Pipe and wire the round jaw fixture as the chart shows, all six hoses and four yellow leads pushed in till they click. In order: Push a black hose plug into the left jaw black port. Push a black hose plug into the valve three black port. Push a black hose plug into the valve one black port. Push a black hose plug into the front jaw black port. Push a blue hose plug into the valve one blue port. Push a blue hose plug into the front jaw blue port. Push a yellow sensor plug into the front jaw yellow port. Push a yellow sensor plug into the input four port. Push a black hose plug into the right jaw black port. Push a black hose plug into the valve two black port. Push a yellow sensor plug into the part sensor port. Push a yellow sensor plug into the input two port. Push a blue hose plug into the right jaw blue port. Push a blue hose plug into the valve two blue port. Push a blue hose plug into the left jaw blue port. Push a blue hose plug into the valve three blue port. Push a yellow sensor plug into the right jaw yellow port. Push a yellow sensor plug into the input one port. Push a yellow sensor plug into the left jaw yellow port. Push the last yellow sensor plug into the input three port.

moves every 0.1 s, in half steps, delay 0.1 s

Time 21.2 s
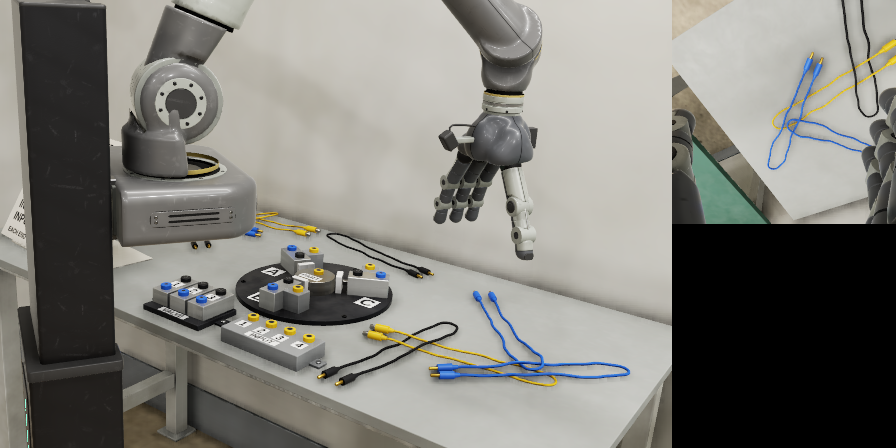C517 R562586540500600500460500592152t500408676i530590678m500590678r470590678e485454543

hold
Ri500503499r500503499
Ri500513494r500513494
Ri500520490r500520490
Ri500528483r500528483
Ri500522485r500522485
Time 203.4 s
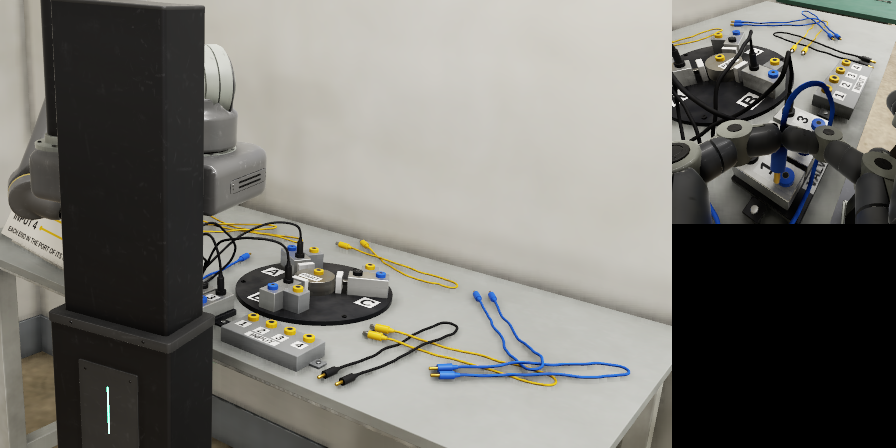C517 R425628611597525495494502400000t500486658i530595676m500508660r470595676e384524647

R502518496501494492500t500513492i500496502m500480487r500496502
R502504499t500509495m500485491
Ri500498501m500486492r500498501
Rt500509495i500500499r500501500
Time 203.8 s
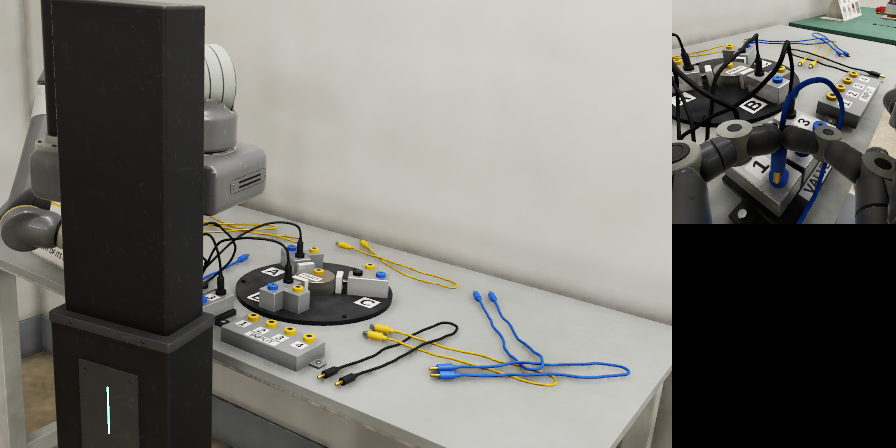C517 R426631610598519499498502400000t500486658i530592678m500508660r470592678e380528645

Ri500502499r500502499
R500500500
R503498500495502494500
R507494502487502485500
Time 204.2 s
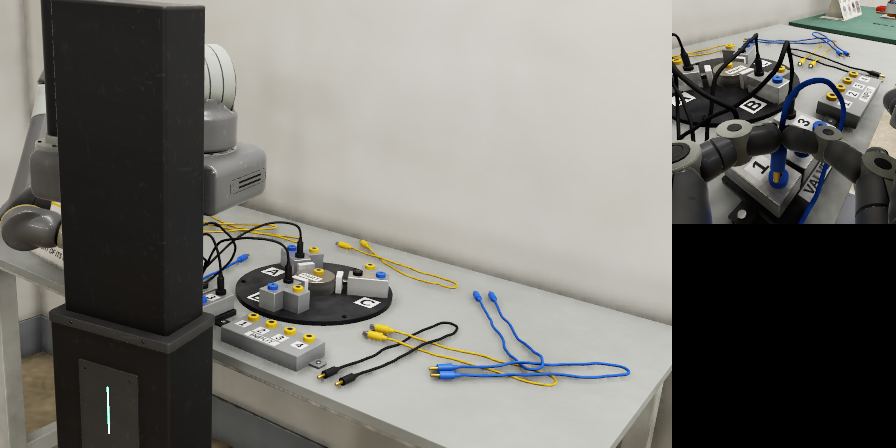C517 R426631610598519498498501400000t500486658i530594677m500508660r470593677e380529645

R504496502487500485500t500510494m500485491r500501499
R497502500t500511493m500482489
R499506498m500483489
R503508500t500509495i500499500m500486492r500500501
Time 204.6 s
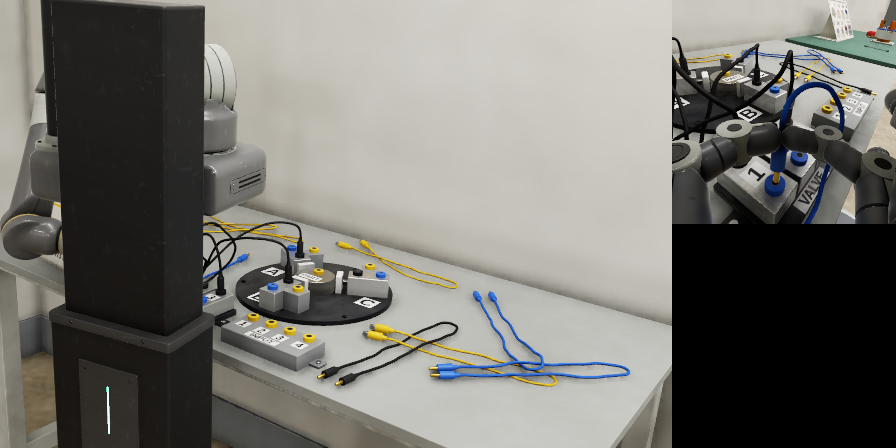C517 R426631610599511497498494400000t500486658i530594677m500508660r470594676e378533644

R506510500r500500501
R507510499
R506508500i500501500
R501506502
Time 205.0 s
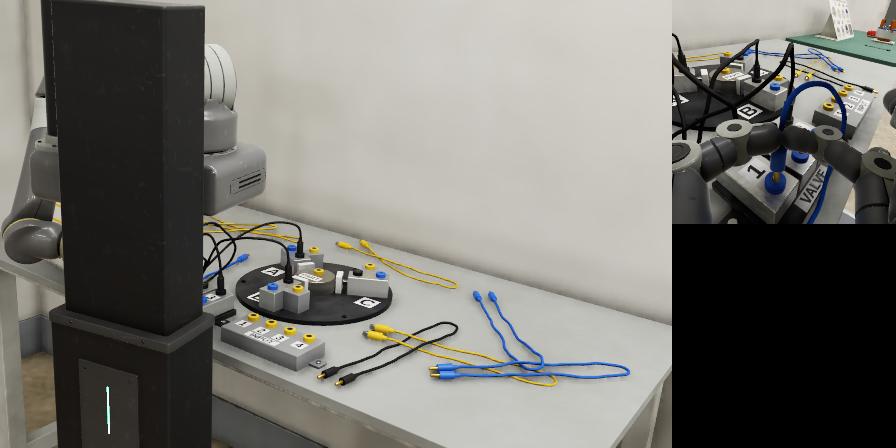C517 R427633610599511497498495400000t500486659i530593677m500508660r470594677e378535645

R496504498
R490502498
R487504501500500500500t500511493m500483489r500500499
R486504502t500513492m500481487
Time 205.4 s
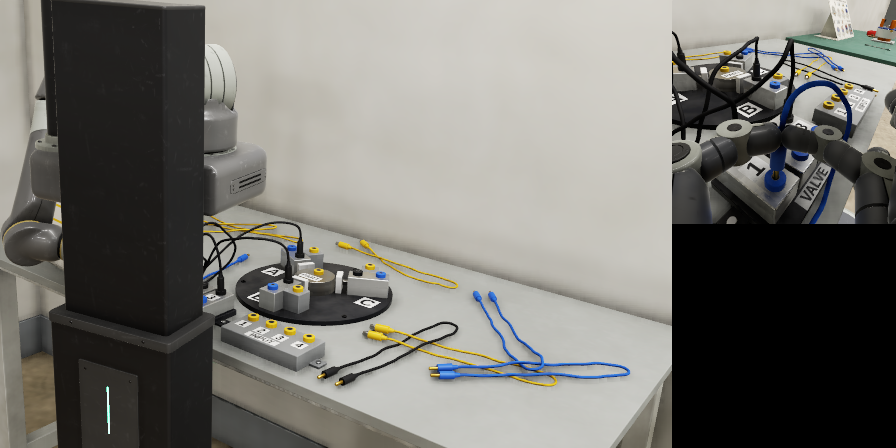C517 R426634610599511497497495400000t500486659i530594677m500508661r470594677e378535644

R487504501t500515491m500478485
R487506501t500516489m500476483
R490508501t500518488m500473480r500501500
R492510499t500519487m500472479
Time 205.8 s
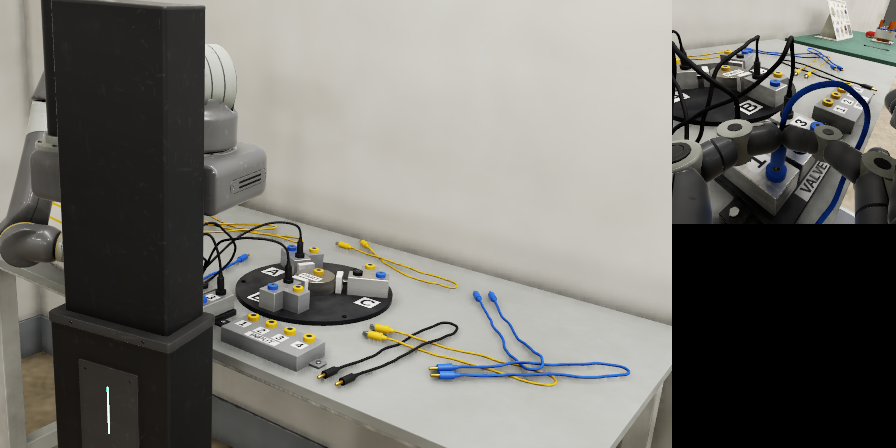C517 R424634610599510497497495400000t500486659i530594677m500508661r470594676e376536643

R494512500
R496514501
R496514501
hold
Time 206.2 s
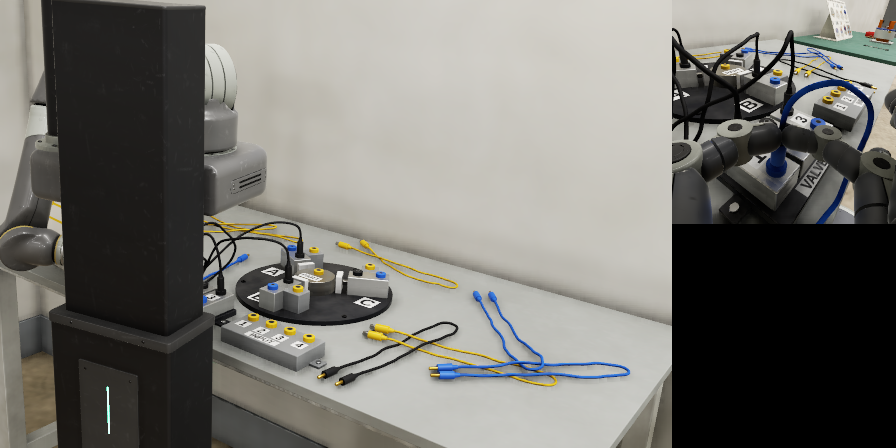C517 R424636610599509497497495400000t500486659i530594677m500508661r470595676e376538643

hold
hold
R494508500
R493510501
hold
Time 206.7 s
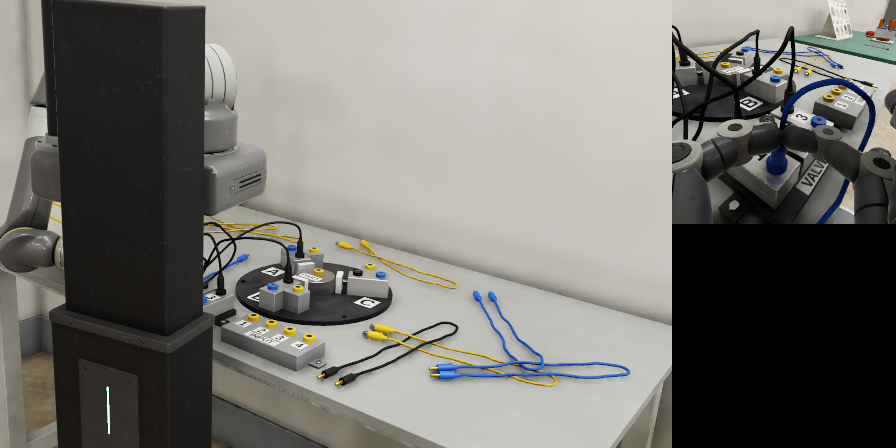C517 R424636610600509497497495400000t500486659i530594677m500508661r470595676e376538643

hold
R493506501t500517488i500503498m500475481r500503499
R493502501t500507493i500515492m500489490r500514493e503498503
Rt500495498i500524486m500507497r500524485e503498503
Rt500490500i500521486m500514499r500521486
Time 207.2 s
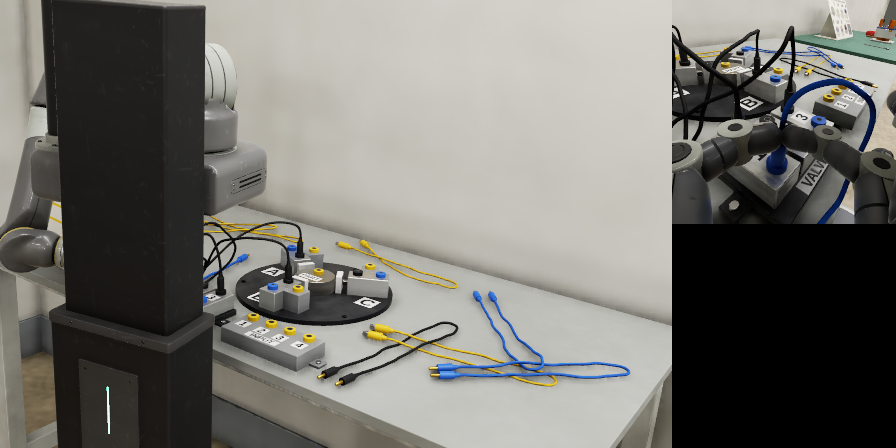C517 R424636610599510497497495400000t500486659i530603672m500508661r470603673e376538643

Rt500489501i500515489m500515500r500516489
Rt500490501m500510501r500510492
Rt500496499i500505496m500503500
R497498500t500500499i500505496
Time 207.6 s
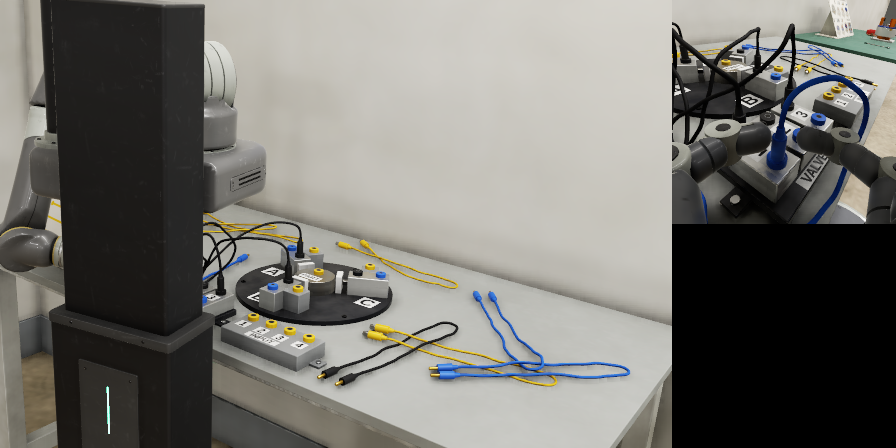C517 R423637610599511497497495400024t500475659i530620661m500522660r470623658e376538643

R474494501i500504496
R450488501
R446474505500500503500i500504497
R460458511499502508500i500503497
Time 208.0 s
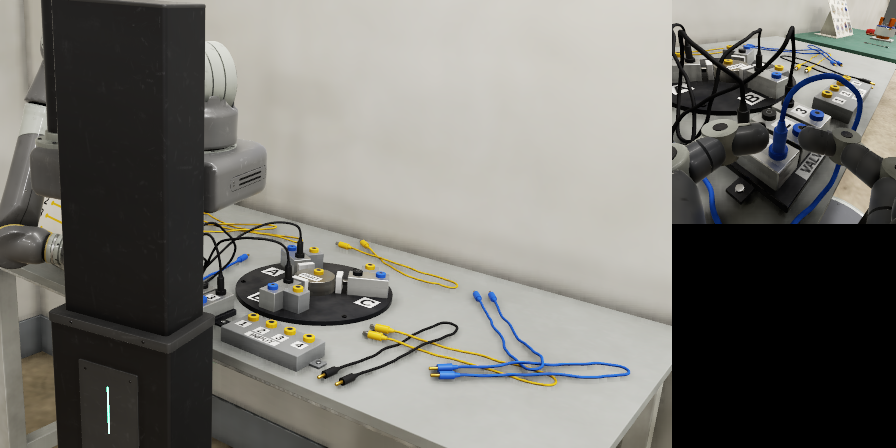C517 R416634610599511497498495400023t500476658i530621660m500522660r470625657e373534640

R504446529497504521500i500503497
R544440547498508534500
R566446554497510540500e629368557
R571456554499510541500e643374542
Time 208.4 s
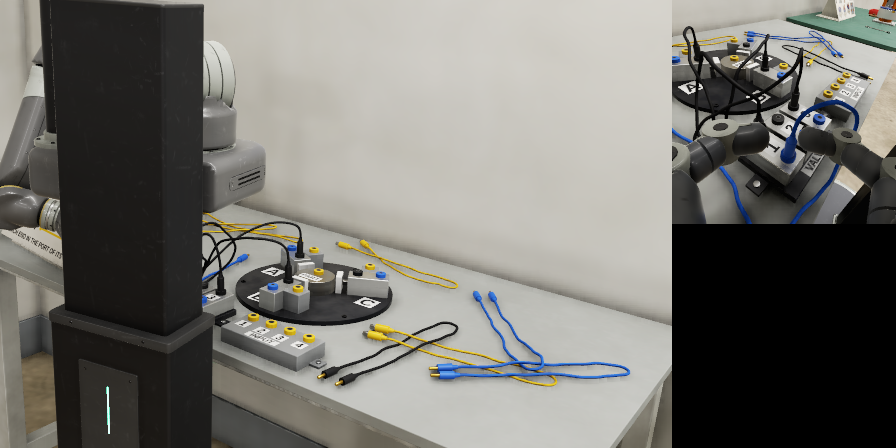C517 R419623618595530493495492400023t500476658i530624657m500522660r470625657e392509649

R574464552499508541500e647380520
R575468549499510538500
R572472546499510535500
R569476546499510535500e625402460
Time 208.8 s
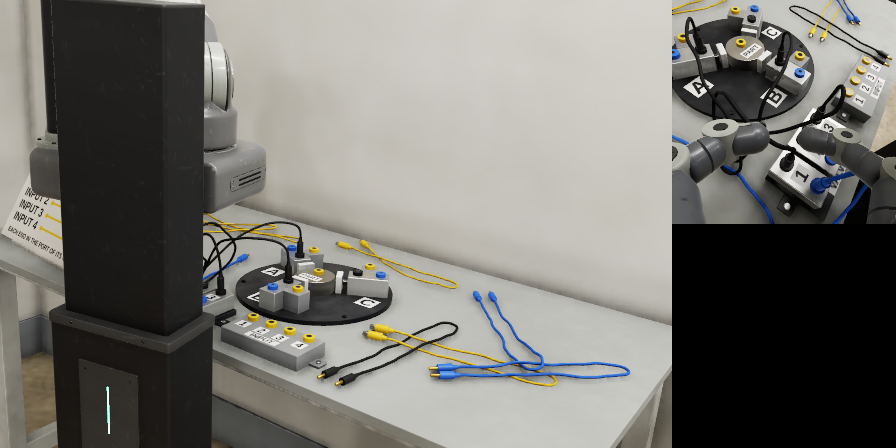C517 R435616629581557486490489401022t500476658i530624657m500522660r470625657e424485649

R570476547499516538500e608400435
R573476548500522540500e591406418
R569476546502526538500e574424417
R561480542502530536500e566446429
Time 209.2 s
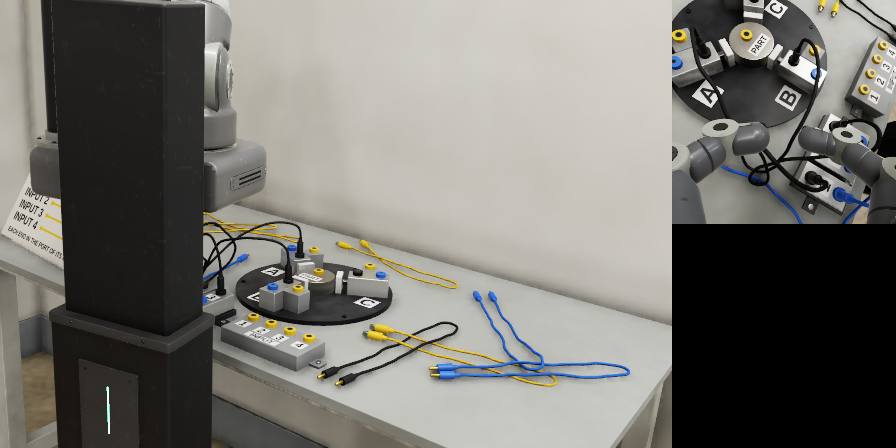C517 R450611639558578476481485403022t500476658i530624657m500522660r470625657e444465633

R554482541503534534500e572466445
R552484535503540534500e578480459
R549486532505544533500
R541488528505548530500
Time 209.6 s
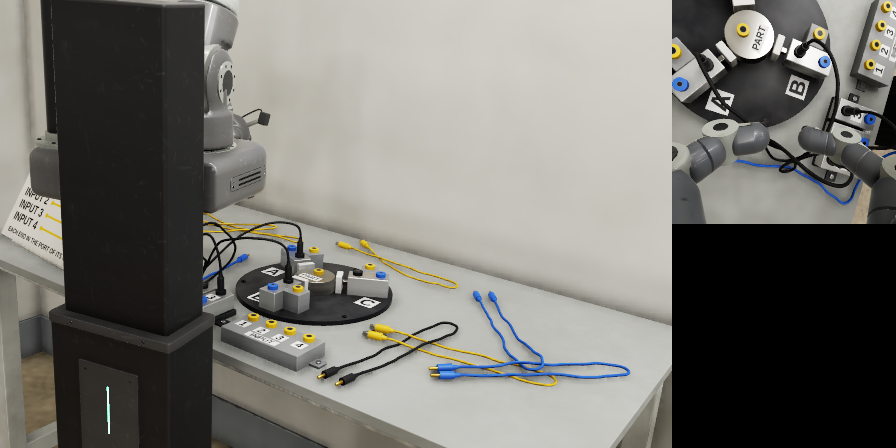C517 R462608647527590466459479411022t500476658i530624657m500522660r470625657e461460623

R534490524507550529500
R527492519508550525500
R522494516508552522500
R516498512510552521500
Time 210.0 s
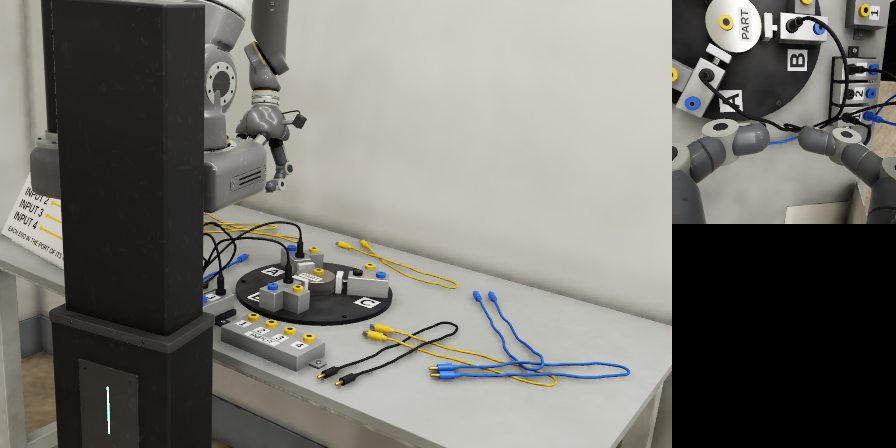C517 R468606652496594467433473431022t500476658i530624657m500522660r470625657e473460617

R513500512510554518500e534500475
R511500512512554516500e527498474
R508502515513552515500
R505508514515554511500
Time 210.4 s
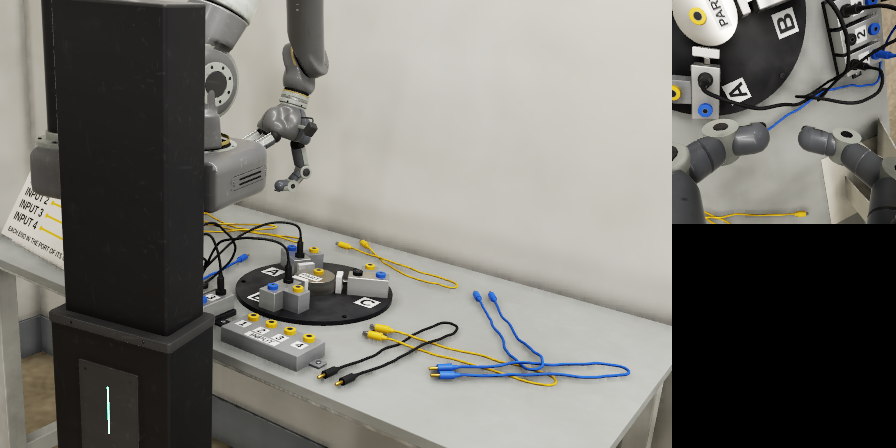C517 R470605656473594482414468460022t500476658i530624657m500522660r470625657e480460611

R500512516518554508500
R493516519520554504500
R486524523518554500500
R477534531518550493500
